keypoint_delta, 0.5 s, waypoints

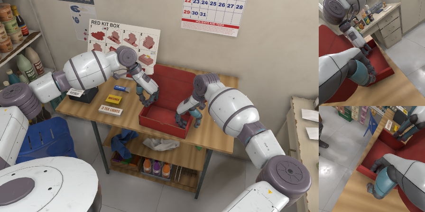R 168 869 712, 34 93 -14, -86 37 34, 37, tips 25 37 148, 36 92 151, 7 97 150. L -49 814 801, -8 100 3, -94 -8 33, 0, tips 20 -47 153, 30 -61 153, 7 -59 151. Base. Camera 1720, 1 72 69, 100 -2 0

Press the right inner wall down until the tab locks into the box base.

R499506504497501501505499497t499504500i504502503m499499501 L499514502498499499498499499t500497499i501496501m499498503 B500500500
